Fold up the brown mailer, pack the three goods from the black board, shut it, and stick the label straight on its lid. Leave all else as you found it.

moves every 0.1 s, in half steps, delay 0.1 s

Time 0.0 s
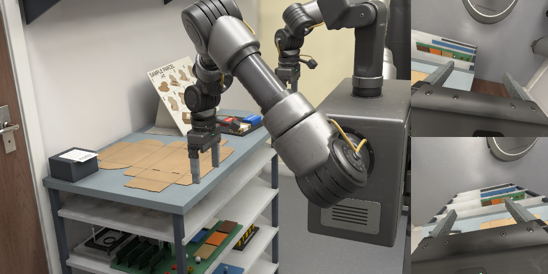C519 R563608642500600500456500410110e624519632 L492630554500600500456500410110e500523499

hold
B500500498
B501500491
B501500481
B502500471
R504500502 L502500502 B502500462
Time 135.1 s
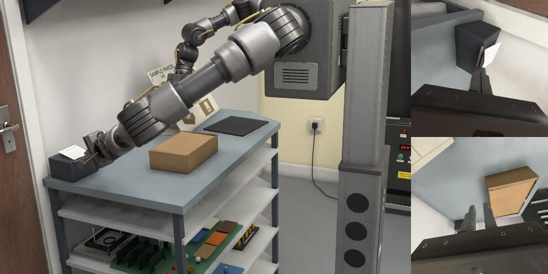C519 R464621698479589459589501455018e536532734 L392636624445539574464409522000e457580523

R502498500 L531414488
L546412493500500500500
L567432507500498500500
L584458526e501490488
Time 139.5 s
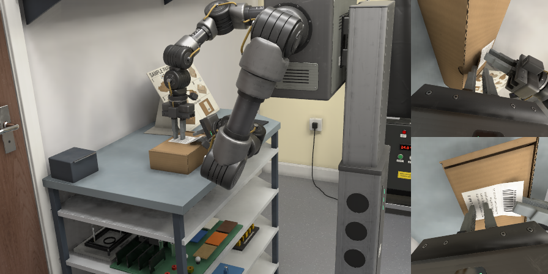C519 R467641663496600496589502455018e509538699 L482637656439540569463409519014e503624551

R500510498 L522498478500500500504
R506498496498500500500 L526496468
R515484491496500496500 L521492458500500498503e541512461
R543478479496500496500 L507486457500500496500e541510455
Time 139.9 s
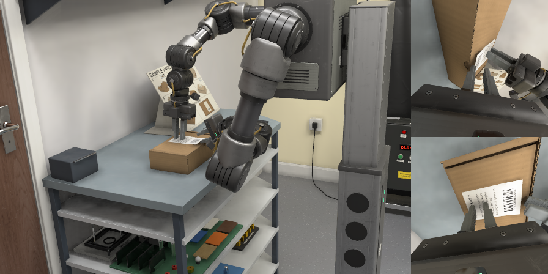C519 R467640663492600498589506455018e509537700 L486637652439540569463409519018e507626549

R568484467 L491482455498500494507e527506452
R566506467498500496500 L471474438495500490500
R541522479498500494500 L452468419493500484504
R514528493498500494500 L432464415491500481500
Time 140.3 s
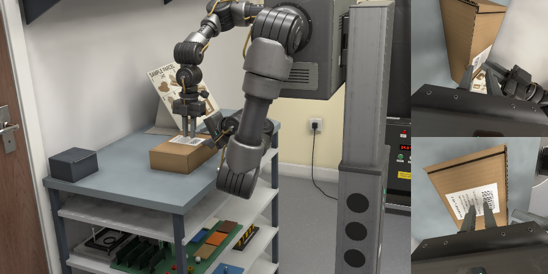C519 R477638658494600496589503455018e511536703 L486633642441544568459411521028e512627539

R504524498 L420466424488500479504
R500514500 L432472445491500483500e361416430
L452482467493500488500
L465490483495500492500
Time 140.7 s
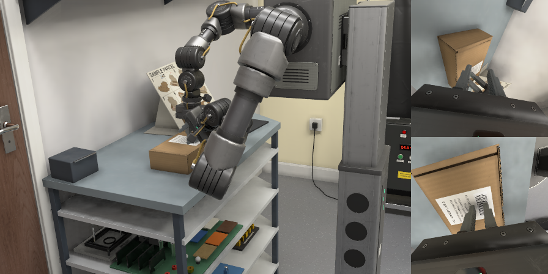C519 R479641657496600495589501454018e511539702 L472626627448555565448419527036e493617525

L469492486497500492500
L471490486497500492500
L473492482495500492500
L470494480495500492503
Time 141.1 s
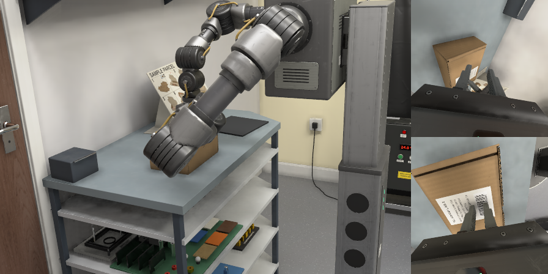C519 R479641657496600496589501454018e510539702 L466624624450558564444422528036e469595517

R502510500500500502500 L460494475495502488500
R502510500502500506500 L448492468493502484500
R500510500503500508500 L435488461491500483500
R500510500502500506500 L443490464489500485500
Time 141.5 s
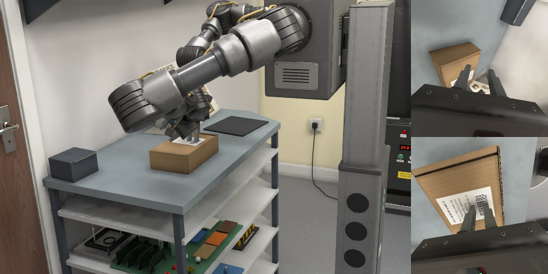C519 R479641657494600497589504455018e510538702 L458621620454562563440426530039e452566518

L454490471491500489500
L471494484493500492500
L485500493
L494500500
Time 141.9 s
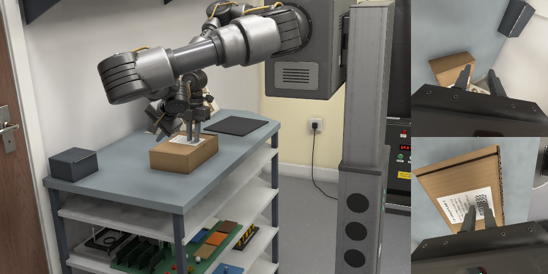C519 R479641657492600498589507455018e510538702 L449619614458569559434432533039e450553515

hold
hold
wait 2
L498502502
L496502502
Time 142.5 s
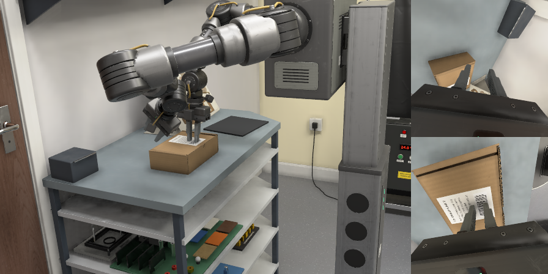C519 R479641657492600498589506455018e510538702 L449619614459570559434433534039e449552515

hold
hold
hold
R500494500
R500476502498500498503
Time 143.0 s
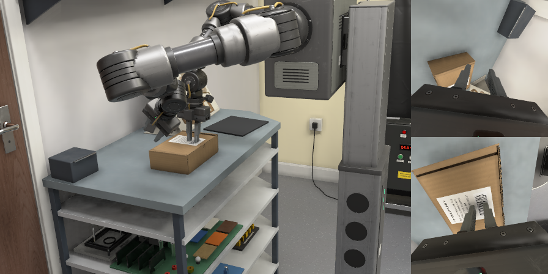C519 R479641657492600498589506455018e510538702 L448619614459570559434433534039e449552515

R505448516496498498500e512454521
R514430533496494496508 Le498494500
R526430558494490498500
R536442582492488501507
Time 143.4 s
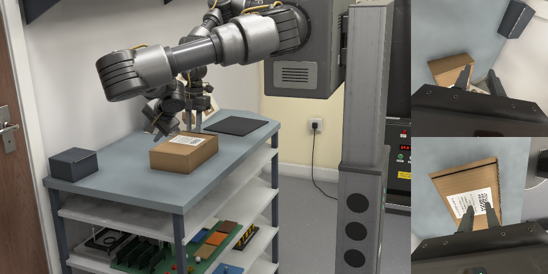C519 R481631661494600496590504457026e513531706 L448619614459570559434433534039e449551515

R541450599490486503500
R543456601490486503505
R543458597490486503500e593468590
R540462587492488503500e588472574
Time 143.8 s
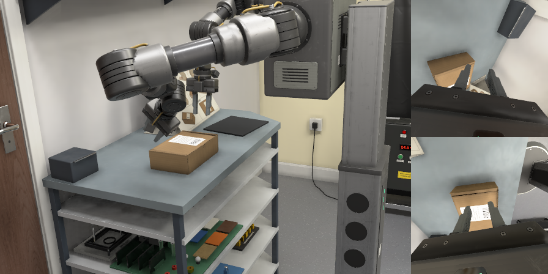C519 R489621679492599489594503465038e527523725 L448619614459570559434433534039e449551516

R531472564494490502500e570480555
R519484541496494500500e545488533
R507494520498496500500
R501498508500498500503
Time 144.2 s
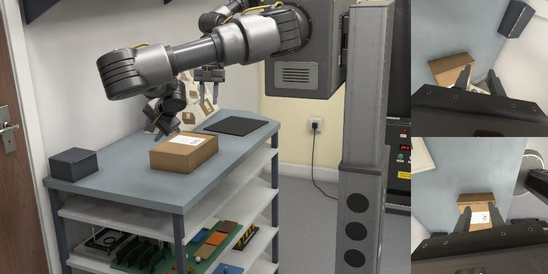C519 R495616691492598484595503470038e541519737 L448619614459570559434433534039e449551516

hold
hold
hold
hold
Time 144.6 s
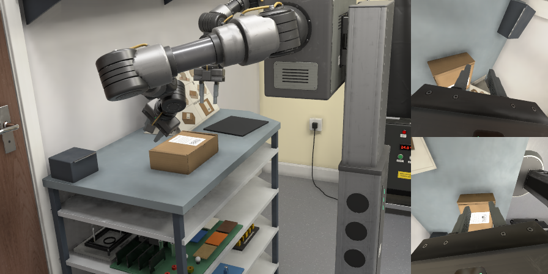C519 R494616691492598484596504471041e542519737 L448619614459570559434433534039e449551516

hold
hold
hold
hold
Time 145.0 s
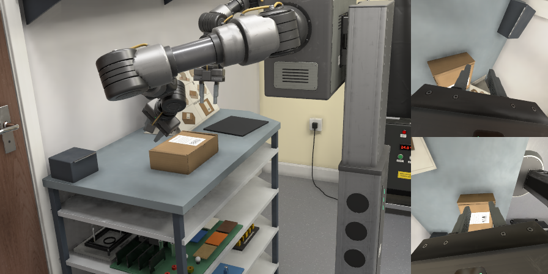C519 R494616691492598484596504471041e542519737 L448619614459570559434433534039e449551516

hold
hold
hold
hold
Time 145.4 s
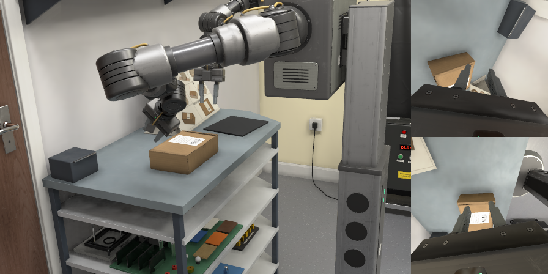C519 R495616691492598484596504471041e542519737 L448619614459570559434433534039e449551516

done
